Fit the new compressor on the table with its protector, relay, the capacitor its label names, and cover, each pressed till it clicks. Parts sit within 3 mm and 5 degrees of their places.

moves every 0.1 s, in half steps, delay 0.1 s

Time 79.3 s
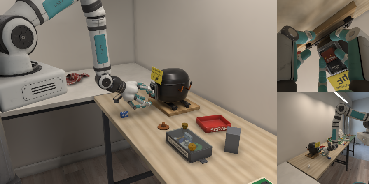C521 R510620545576553537547415523057t500463646i534489645m521529646r477529646l466489645e453487507

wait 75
Rt500498500i502499501m501502500r500501500l498499501
Rt500496500i505498501m503504500r499503500l495498501
Rt500496500i505498501m503505500r498504500l495498501
Rr498504500
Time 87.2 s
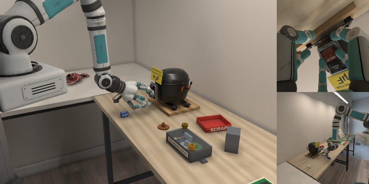C521 R509620545576553537548415523061t500461646i536488646m522530646r477531646l464488646e453487507

Rr499502500
R499496495496496502500t500497500i503499500m502503500r498503500l497499500
R495490488489488507500t500493500i506498500m504505500r497505500l494498500
R492482482480480514500t500493500i507498500m504506500r496506500l493498500
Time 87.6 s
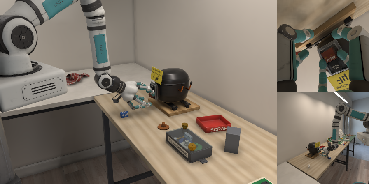C521 R509620545576554537548416525068t500458646i540487646m525534646r475534647l460487647e453486507

R488476477474472517500
R484470472468462518500i503499500
R482468468465456516500
R482468468463452515500
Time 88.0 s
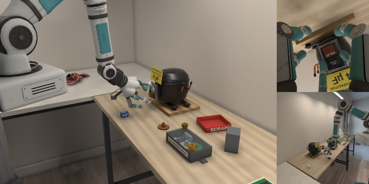C521 R506616541560569540549429550082t500451646i546485647m529540646r471540647l454485647e454473497

R482470468462450513500
R481476466460446509500
R480488467457440507500
R479496472455440509500
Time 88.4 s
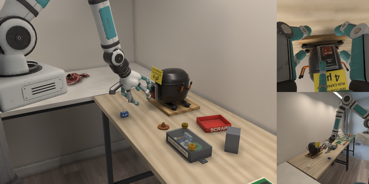C521 R501611534538585536528452583082t500451646i547485647m529540646r471540647l453485647e452462485

R473496479458446512500
R466494482460448516500
R461494484462442517500
R462498482467442517500
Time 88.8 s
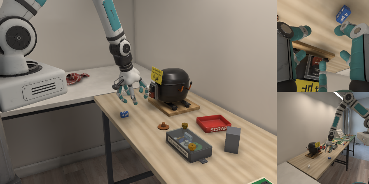C521 R495610528518597519490483598082t500451646i547485647m529540646r471540647l453485647e451459482

R469516475474454517500
R476536470481468517500
R486552476489482510500
R495558488495494504500
